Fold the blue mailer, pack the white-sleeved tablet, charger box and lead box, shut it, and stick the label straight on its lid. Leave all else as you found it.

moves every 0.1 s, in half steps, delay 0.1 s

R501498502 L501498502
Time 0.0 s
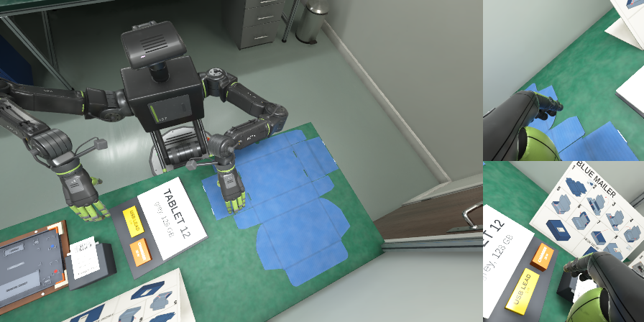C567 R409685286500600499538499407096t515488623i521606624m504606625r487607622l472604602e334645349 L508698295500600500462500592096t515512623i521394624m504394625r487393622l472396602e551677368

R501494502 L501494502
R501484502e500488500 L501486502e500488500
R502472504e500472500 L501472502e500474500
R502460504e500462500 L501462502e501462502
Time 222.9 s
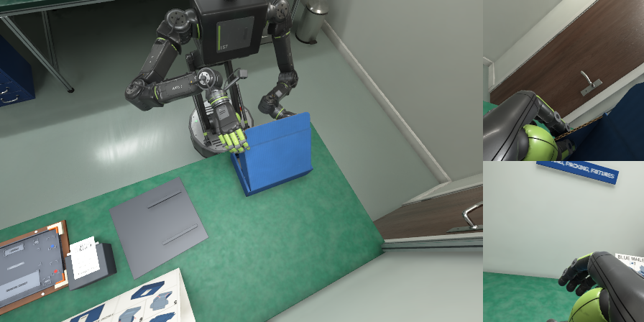C567 R521659331553577464505455411047t515516625i521578625m504578625r488578621l472580610e428671379 L588696361527499404404500473000t517460624i521448626m507448625r487449621l473445608e585722461

R569488521502480530500
R569488521501482529500 Lt499464479i496528484m498511493r501504498
R570492523502484526500
R571498525502486521500
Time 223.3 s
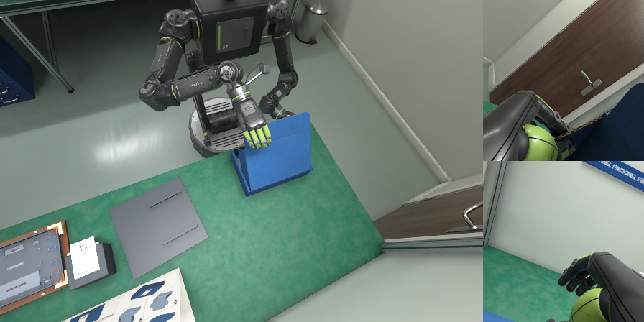C567 R537657336538588472529460413047t515516625i521578625m504578625r488578621l472580610e444663374 L588696361527499404404499473000t516460624i521448626m505448625r487449621l473445608e585722461

R573500528500488518500e571468498 Li496527485m503508496
R572504531501490515500
R570504532501490515500
R572506531501490515500 Lm500509495r501503499
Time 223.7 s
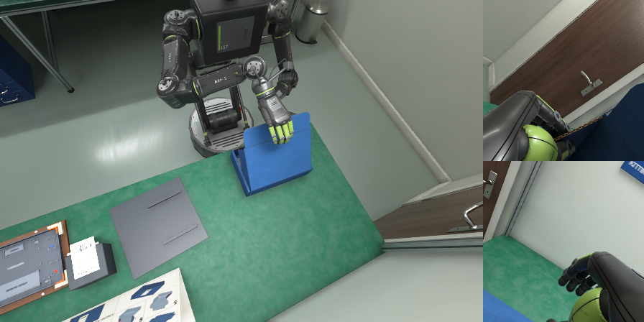C567 R553658342527594477543467416047t515516625i521578625m504578625r488578621l472580610e460656374 L588696361527500404404499473000t516461624i522449626m504449624r487449621l473445608e585722461

R572504531501490515500
R572506531501490515500
R565504527499492512500
R539502519499494507500
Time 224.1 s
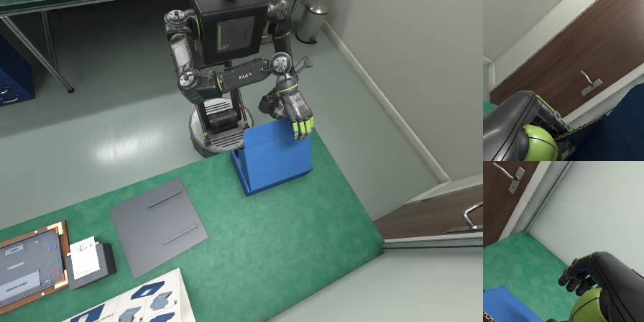C567 R569660349516597480553474419047t515516625i521578625m504578625r488578621l472580610e477652378 L588696361527500404404499473000t516461624i522449626m502449624r488449621l473445608e585722461

R510498506
hold
hold
Lt498464480i496528485
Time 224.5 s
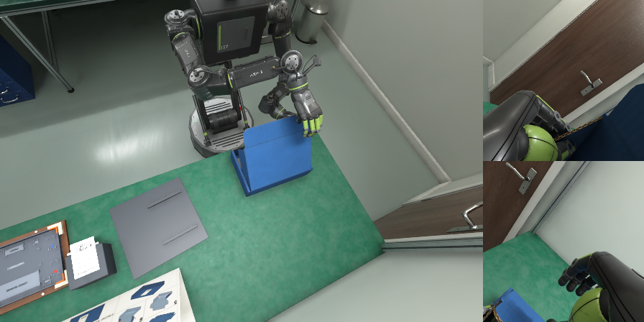C567 R574660351513597480556476421047t515516625i521578625m504578625r488578621l472580610e483650380 L588696361527500404404499473000t516461624i522449626m502449624r488449621l473445608e585722461

hold
R496498500
hold
hold
hold
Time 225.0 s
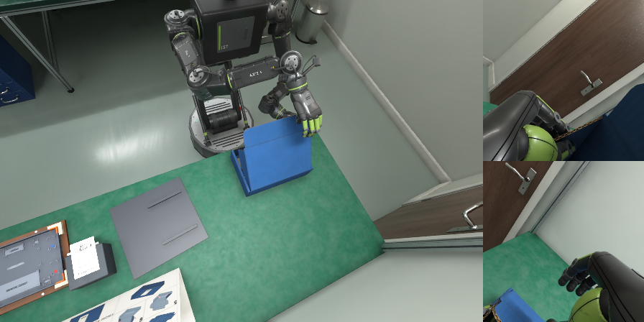C567 R574660351514597480556476421047t515516625i521578625m504578625r488578621l472580610e483651380 L588696361527499404404499473000t516461624i521449626m502449624r488449621l473445608e585722461

R492506511
R488514520
R485516523500502500500
R485518523e491508496
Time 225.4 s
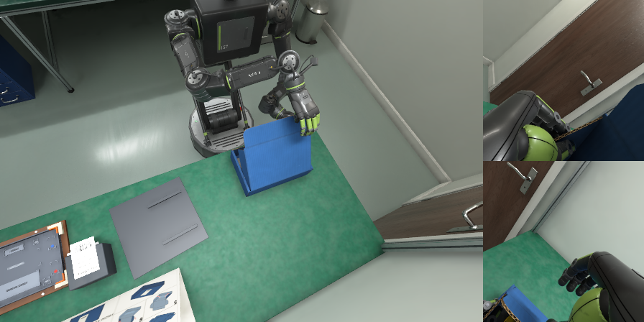C567 R572663354514597480556476421047t515516625i521578625m504578625r488578621l472580610e482652379 L588696361527499404404499473000t516461624i521449626m502449624r488449621l473445608e585722461

R487520522502502499500e491508496
R486522521502502499500
R486526516500502500500t500497500
R487532514501504502500t500494500
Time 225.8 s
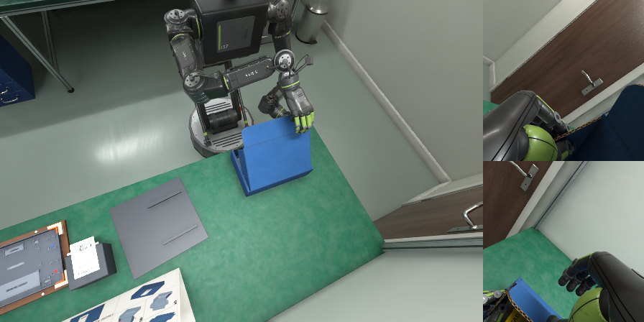C567 R570667358514597480554475420041t515522624i521578625m504578625r488578621l472580610e479654378 L588697361527500404404499473000t515461624i521449626m502449624r488449622l473445608e585721462

R487534509t499492500
R485534505500502500500t500490501
R485538501t500488501
R487540496498502501500t500487501 Lm503511494r501507497
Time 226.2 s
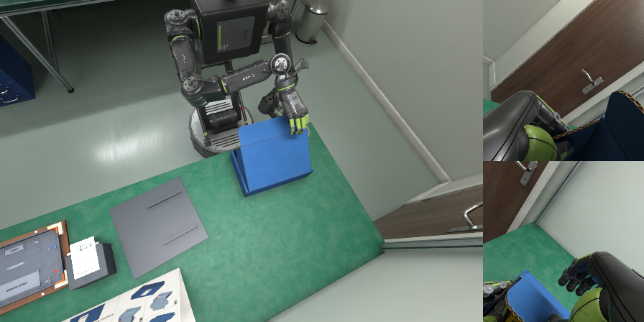C567 R568672359514597479552475418040t516522623i521578625m504578625r488578621l472580610e477658377 L588698361526501404404499474000t513461624i521450626m502448625r488447622l473445608e585722462

R486540489495504498500t498487501
R486538485491504496500
R485534479t494490501 Lm500509495
R485530479498504501500t494492501
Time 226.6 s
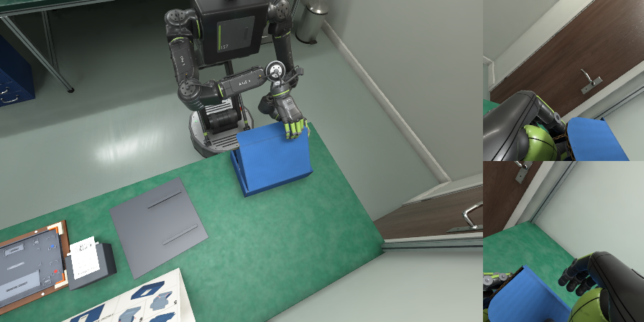C567 R566679357516596476550471418049t519514624i521578625m504578625r488578621l472580610e474663376 L587697360526500403403500474000t513461624i521450625m505449624r487447622l473445608e585721462

R489520483t494495500
Rt495500500
R496506497t496504500 Lt503463480
Rt496506500
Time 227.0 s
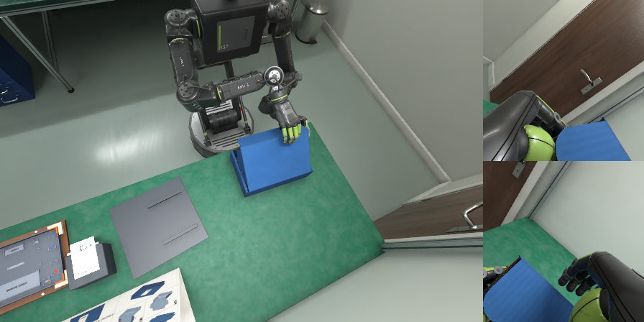C567 R565681354514596476549472417055t515507624i521578625m504578625r488578621l472580610e472664376 L588697360526500403403500474000t513461624i521450625m503449624r488448622l473445608e585721461

Rt497507500
Rt498507500 Lt501476490i498517492m501505497r500504498
Rt498507500 Lt500496499i500503499m500501500r500501500
Rt498507500 Lt500502500i500498500m500498500r500498500l500498500
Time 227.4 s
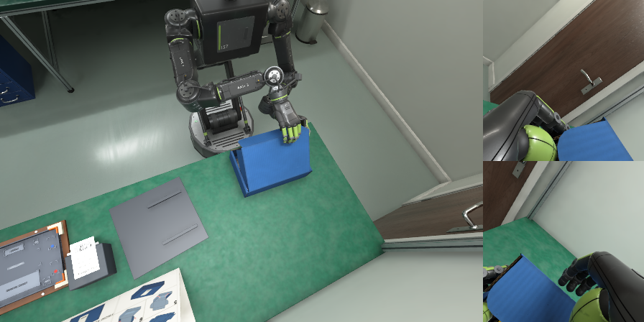C567 R565682355514596476549472417050t514512625i521578625m504578625r488578621l472580610e472665376 L588697360526501403403500474000t513462624i521450626m503448624r487448622l473445608e585721461

Rt499507500 Lt500503500i500497500m500496500r500496500l500496500
Lt500507500i500490500m500492500r501494499l500493500
Rt499506499 Lt501519500i501477498m499480500r499476500l498483501
Rt499506499 L498502501500500500500t502514500i500478498m500484500r500482500
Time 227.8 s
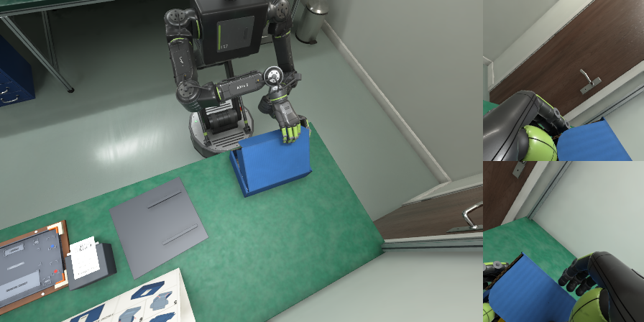C567 R564682355514596476549472417048t514515625i521578625m504578625r488578621l472580610e472665376 L587697360526500403403500474010t513467624i521443626m503442625r488443622l473440608e585721461

Rt499506499 Li500488500m501489501l500489500
Ll501495500
Rt499506499 Li500502501l501498500
hold
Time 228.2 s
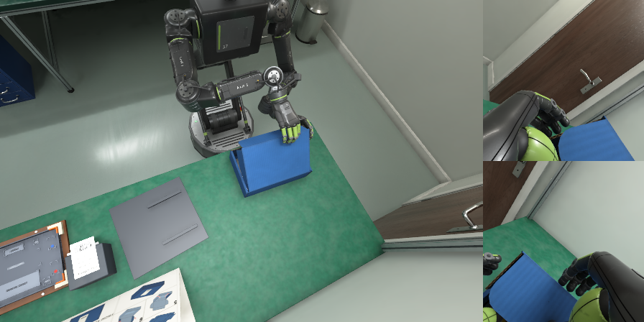C567 R564682355514596476549472417047t514516624i521578625m504578625r488578621l472580610e472665376 L587697360526500403403500474037t515479624i521426626m504427626r487426622l473425609e585721461

Rt500506499
L496500509r500501500
L489500532
L485502550
L483502556e511514535
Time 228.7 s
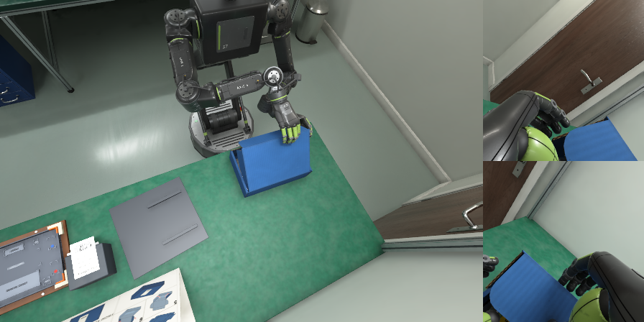C567 R564682354514596476549472417046t515516624i521578625m504578625r488578621l472580610e472665376 L586697363526500403403500474037t515479624i521427626m504427626r487427622l473425609e585722464

Rt500505500e495496498 L492502551503504496500
L512504546506510490500
L530504541511514486500
Ri500499501 L542504539513518482500
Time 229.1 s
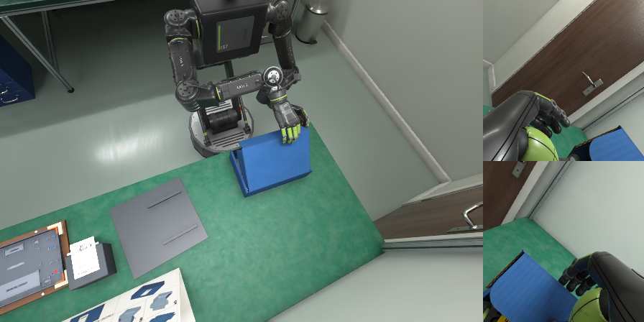C567 R564682354515596475549472417046t515517624i521578625m504578625r488578621l472580610e472664376 L585698375522502403403504478037t515479624i521427626m504427626r487427622l473425609e590724473

L539502532512518483500
L520500517506510490500
hold
Rt501504500 L497498499
